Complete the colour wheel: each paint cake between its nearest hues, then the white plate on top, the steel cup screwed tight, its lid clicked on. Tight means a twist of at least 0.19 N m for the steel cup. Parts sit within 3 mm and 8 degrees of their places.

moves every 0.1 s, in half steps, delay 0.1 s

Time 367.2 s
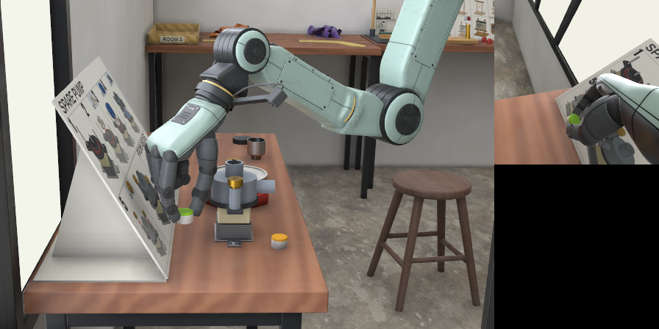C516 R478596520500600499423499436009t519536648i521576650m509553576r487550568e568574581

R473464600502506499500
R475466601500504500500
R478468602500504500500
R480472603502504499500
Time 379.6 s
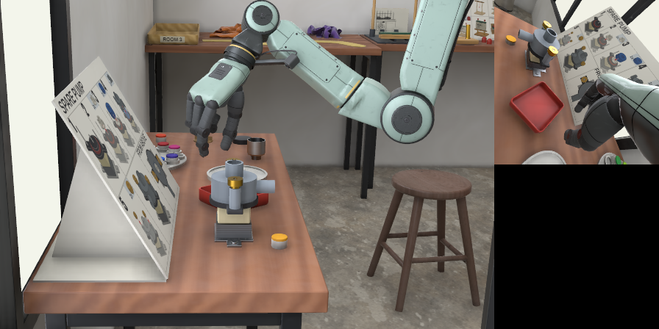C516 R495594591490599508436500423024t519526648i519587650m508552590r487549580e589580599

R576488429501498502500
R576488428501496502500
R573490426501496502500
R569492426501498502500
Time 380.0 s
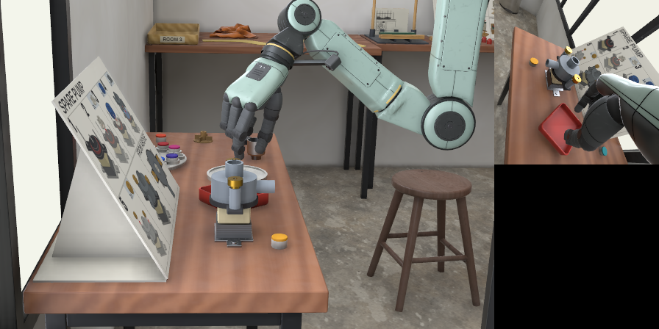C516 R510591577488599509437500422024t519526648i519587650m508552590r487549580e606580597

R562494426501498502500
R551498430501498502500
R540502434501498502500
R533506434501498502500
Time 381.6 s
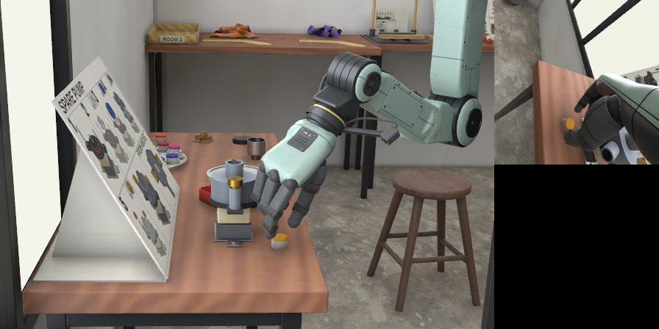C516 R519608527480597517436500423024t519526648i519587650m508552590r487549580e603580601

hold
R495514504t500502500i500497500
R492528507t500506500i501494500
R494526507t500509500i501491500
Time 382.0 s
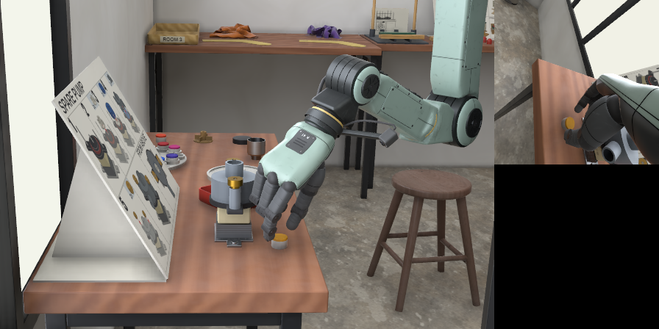C516 R518611528480597517436500423021t519528648i520584650m508552590r487549580e604580601

R499516503t500511500i501489500
R501508502t500502500i500497500m500500499
Rt500498500m499500500
R500502500t501502499i501496499m500500499
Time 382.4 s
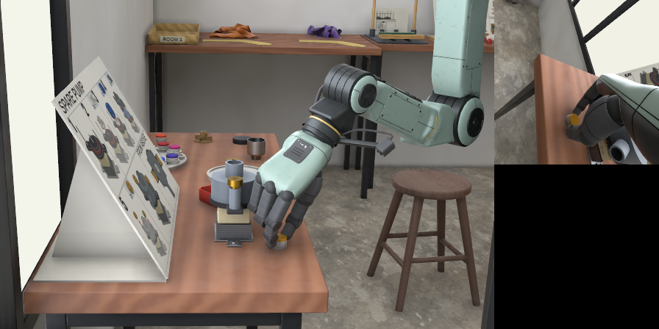C516 R517613528480597517436500423012t519534649i520578650m508553589r487549580e605580602

Rt501508498i501491498m500500496r500500497
Rt501512497i502487496r500500496
Ri502489497m500500496
R500496500t501512497m500500496r500500497
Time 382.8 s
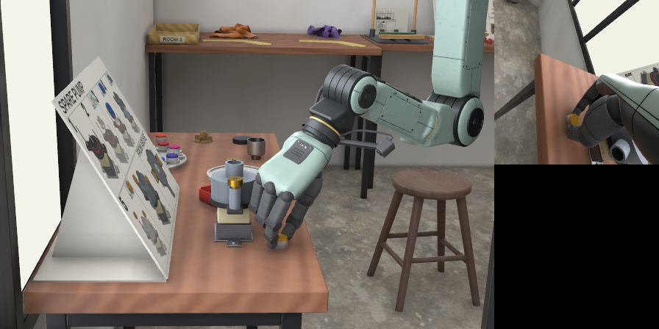C516 R517613528480597517436500423009t519535648i521575649m508553585r487549576e605580602

R503476503m500500496r500500497
R510452509500502500500m500500496r500500497
R523432523501508502500i501489497m500500496r500501497
R536426540501512502500t501511498m500500496r500501497
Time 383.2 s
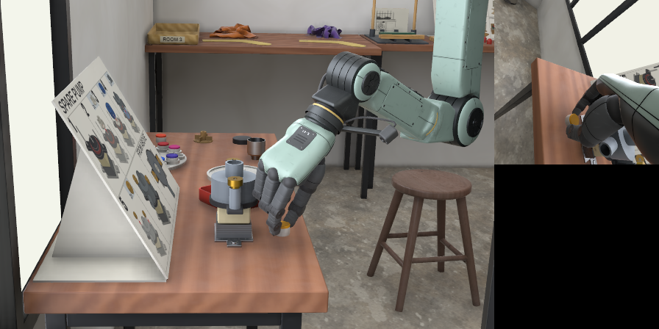C516 R520604531480596517434499425009t519536648i521575650m508553580r487549572e605580602

R537430561503518501500
R529440579502526499500m500501497r500501497
R508458591502530499500
R488476600504534501500
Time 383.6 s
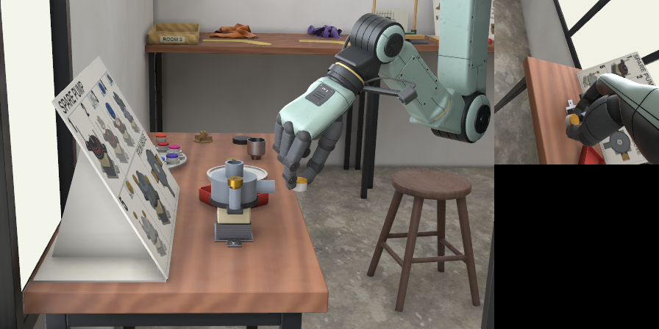C516 R526591547482596520422499437009t519536648i521575650m508554576r487550569e611579608

R469490603504534501500r500501499
R458498601504532499500
R450504595502528499500
R446508592503526501500
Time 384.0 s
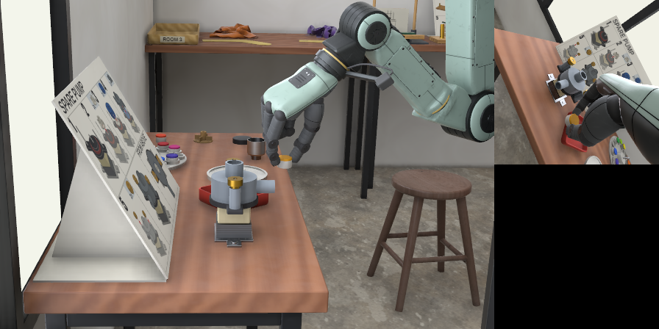C516 R518590569488596525410500457009t519536648i521575650m508554576r487551568e615579605

R442510592503526501500
R440510592503526501500
R438512593503524501500
R436512592503522501500
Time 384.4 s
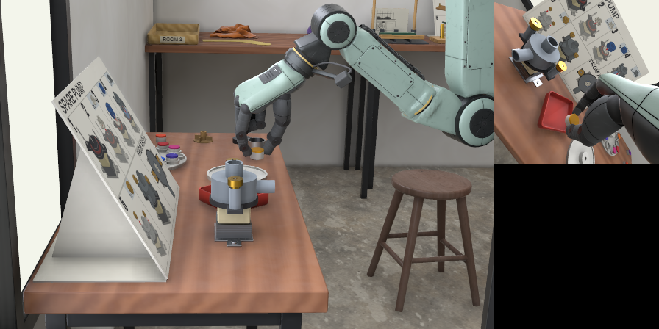C516 R506593589493596526403500475009t519536648i521575650m508554576r487551568e610580599

R433510591503524501500
R435508590501524502500
R435506590501524502500
R433504591503524501500
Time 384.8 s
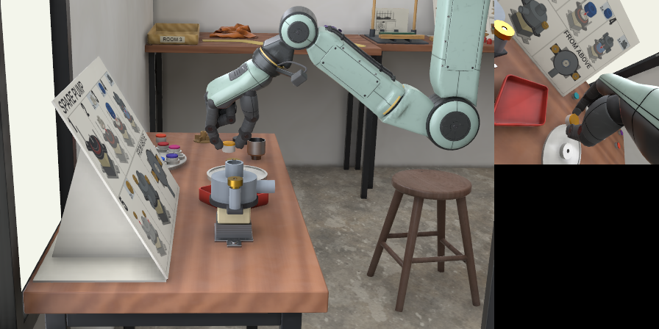C516 R492594609498596527400500492009t519536648i521575650m508554576r487551568e598580597

R431502591503524501500
R431502589501524502500
R430502587501524502500
R430502587501524502500
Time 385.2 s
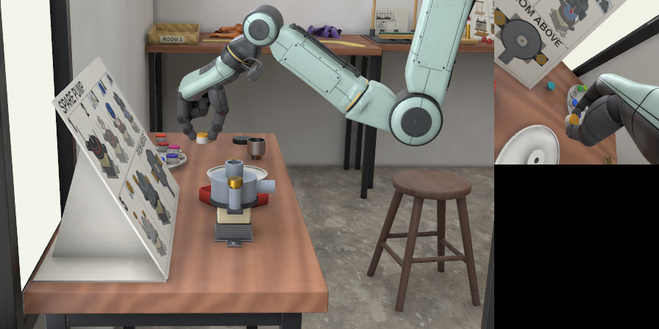C516 R478595628503596527400500510009t519536648i521575650m508554576r487551568e581579601

R427502586501526502500
R424504583501526502500
R420506578501524502500
R416510573501524502500
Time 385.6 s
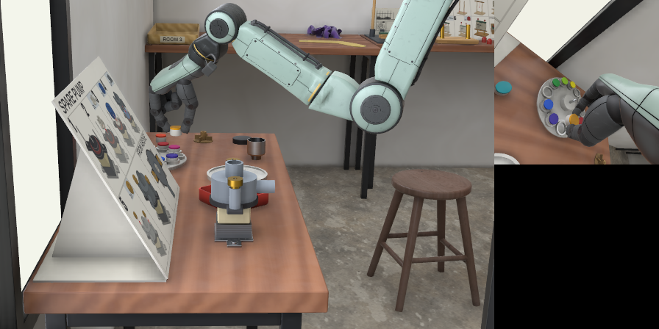C516 R462596646508597525404501528009t519536648i521575650m508554576r487551568e564573607

R413516560501524502500
R413522547501522502500
R415526529503520503500
R418532513503518503500
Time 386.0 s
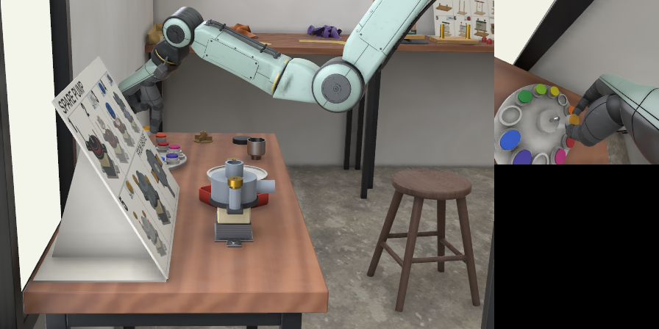C516 R443601657513597523410501544009t519536648i521575650m508554576r487551568e546564612

R432534499501512504500
R449532495501506504500
R471520496
R489508498501502502500
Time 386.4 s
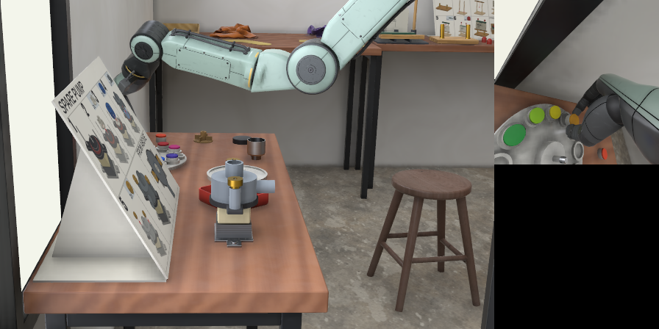C516 R432607657513596523413500550009t519536648i521575650m508554576r487551568e536557612

hold
hold
R500500500
R500502500
R501506502
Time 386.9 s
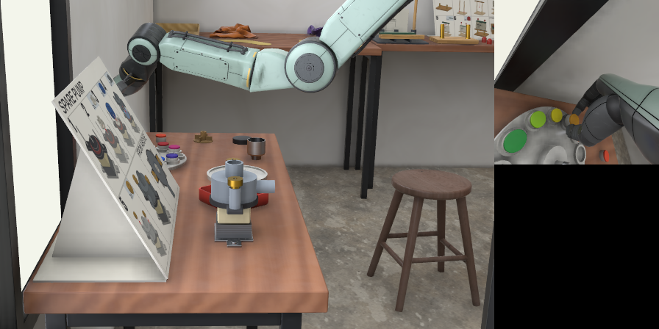C516 R432608656513597523414500550009t519536648i521575650m508554576r487551568e536557612

R501508502
R500508500
R500506500
R500506500
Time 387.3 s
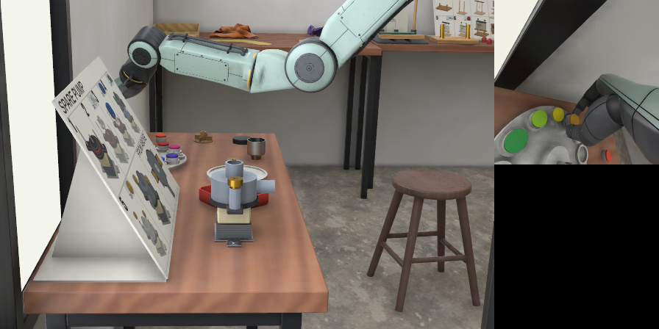C516 R432610657513597522414500550009t519536648i521575650m508554576r487551568e536557612

R500508500
R500508500
R500506500
hold
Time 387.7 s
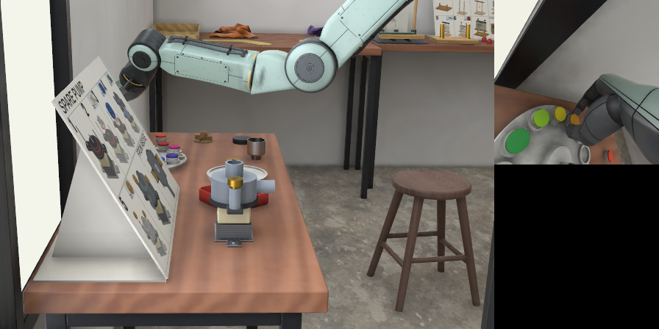C516 R432611657513597523414500550009t519536648i521575650m508554576r487551568e536557612

Rt502511497
hold
Rt502510497i501490497
Rt501504499i501496499
R500500500t499500500i501500500
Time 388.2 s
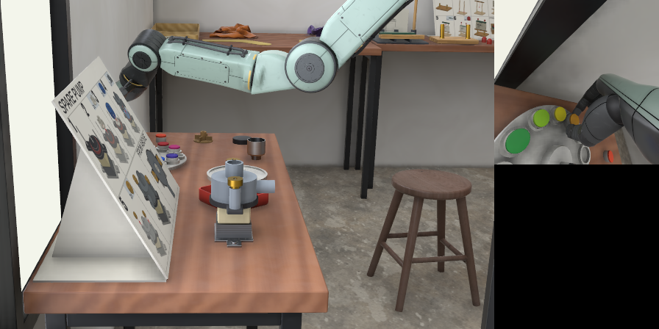C516 R432611657513597523414500550010t520536648i521575650m508554576r487551568e536557612

Rt500499500i500501500
R500498500
Rt500499500i499501500
Rt500498500i500502500
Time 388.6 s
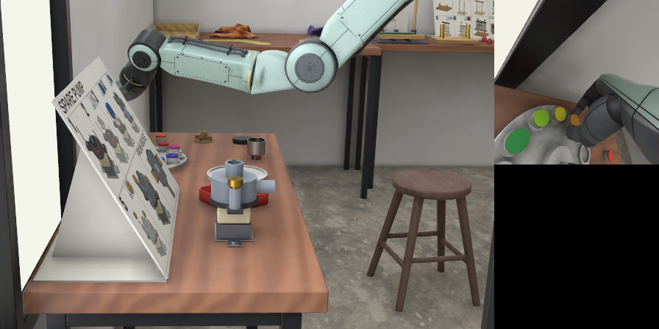C516 R432611657513597522414500550012t519534648i521577650m508554576r487551568e536557612

R500496500t500494500i499506500m500500502r500499502
R500490500t500492500i499509500m500501505r500498506
R505482507498502501500i499507500m500500507r500499506
R509474518497504503500m500500507r500499507
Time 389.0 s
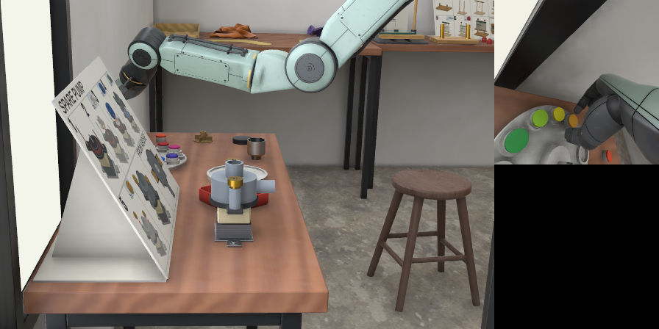C516 R432609657513597522414500551024t519527648i520586650m508554581r487550573e537557613

R521474541493512505500m499499506r500499506
R534482564489520506500m500500503
R540490575488524509500m500500503r500499503
R541496577486526509500
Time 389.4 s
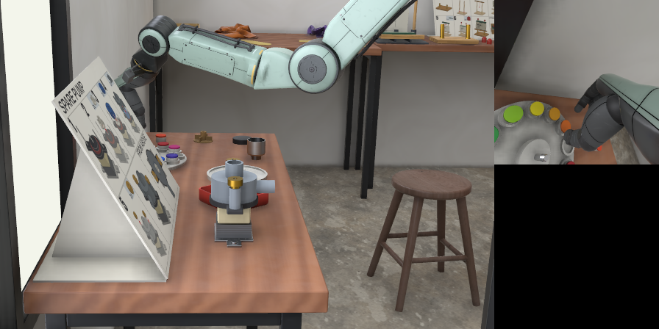C516 R439605669510599514421499562025t519525648i520587650m508553586r487548579e540559618

R543500576487528511500m500500502
R543502576487528511500m500500502
R541504570489524510500m500499502
R537506567493522509500
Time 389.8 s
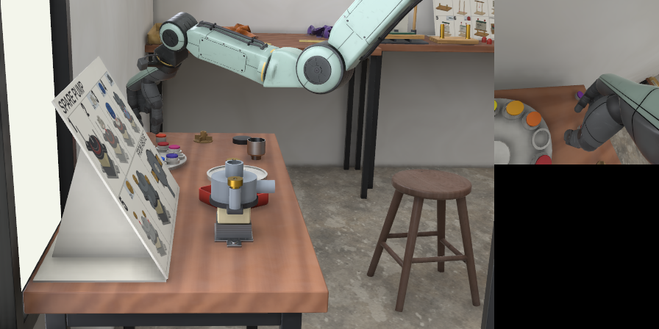C516 R449605686502600502437500577025t519525648i520587650m508553589r487548580e545560625

R530514553496516506500
R519518535497508503500
R511514519
hold
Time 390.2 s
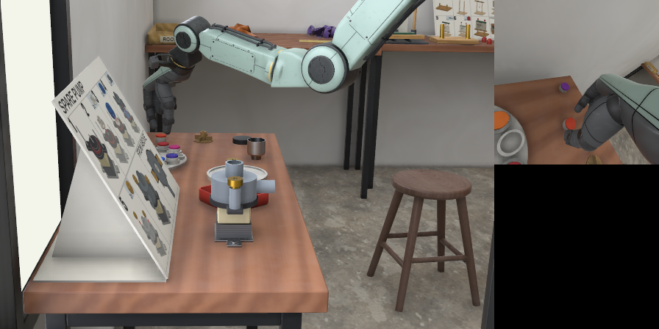C516 R452608693500600499441501581025t519525648i520587650m508552590r487548580e547560628

hold
hold
R500514500t500502500i500498500
R498528501t500505500i500494500
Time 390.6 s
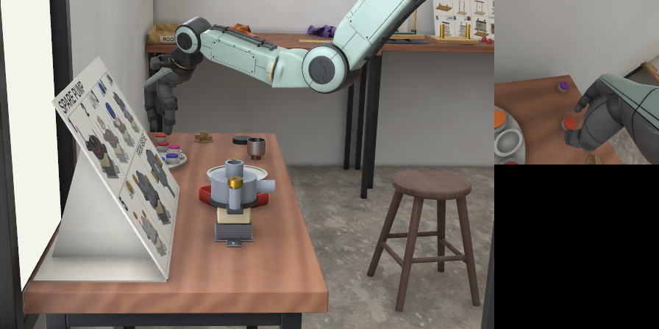C516 R453610693500600499441501581023t519526648i520586650m508552589r487548580e548560628

R500526500t500509500i501491500
R500514500t500511500i501489500
R500508500t500501500i500497500
Rt501505499i501493499m500500498r500501498
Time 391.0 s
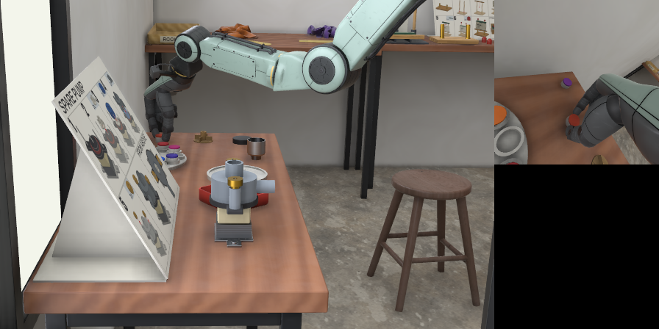C516 R452613693500600500441500581011t519534649i520577650m508552589r487548580e548561628

Rt501509497i501490497m500499496r500500496
Rt501512497i502488496
Rt501512497i502489497m500500496r500500496
Rm500500496r500500497
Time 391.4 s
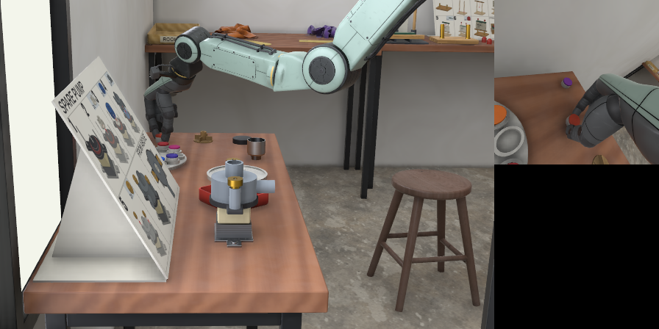C516 R452614693500600500441500581009t520535648i521575649m508552585r487548575e548561628

R501496497m500500496r500500497
R498482490501506502500m500500496r500501497
R496470478501512502500
R493470458500520500500m500500496r500501497
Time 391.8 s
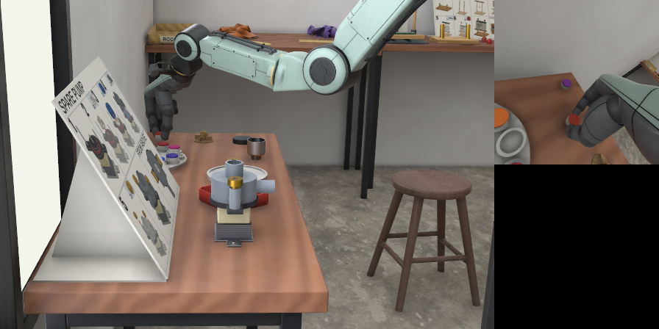C516 R452610691499600500445500583009t520535648i521575650m508552580r487549572e548561626

R491478441499528498500
R489484434501532497500m500501497r500501497
R489488434501532497500
R487492436500530500500
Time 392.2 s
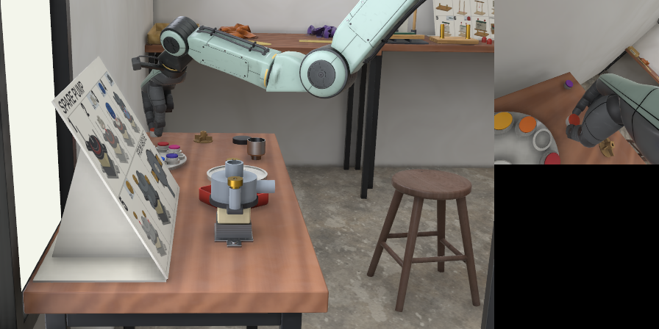C516 R450606678500600500465499594009t520535648i521575650m509553577r487550568e544561619

R489498440500526500500m500501499r500502499
R492508450499518498500
R493514464499510498500
R496510482
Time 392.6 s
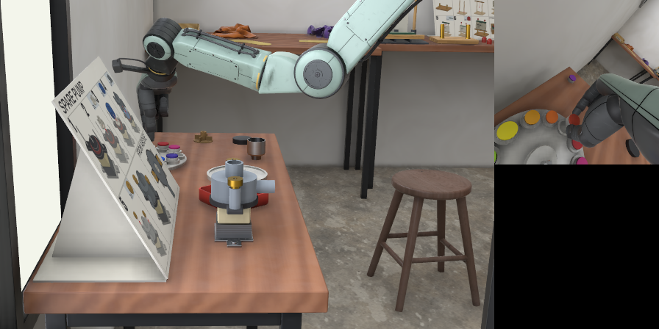C516 R448607667500600501479499598010t520535648i521575650m509554576r487552567e541560614

R498502494
hold
hold
R500500500
R501504502
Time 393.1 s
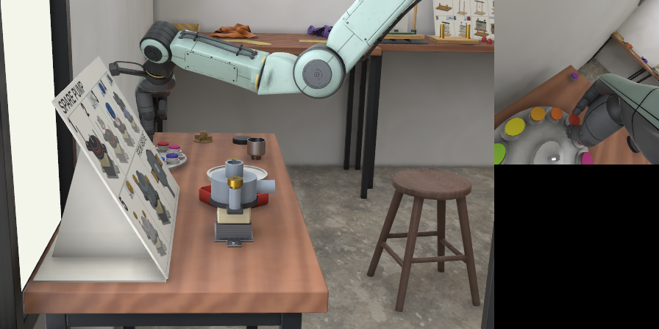C516 R448608666500600500479500598010t520535648i521575650m509554576r487552567e541560614

R501506502
R502508499
R500508500
R500508500
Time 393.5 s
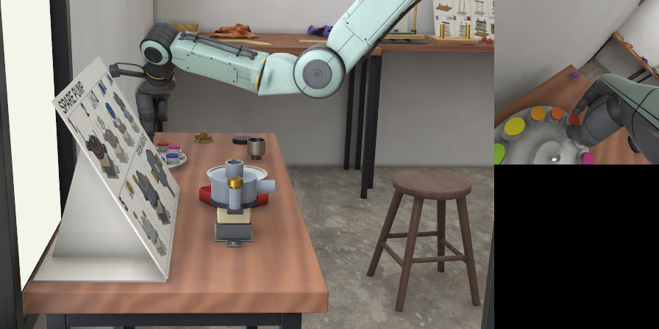C516 R448609666500600500479500598010t520535648i521575650m509554576r487552567e541560614

R500506500
R500508500
R500506500
R500504500
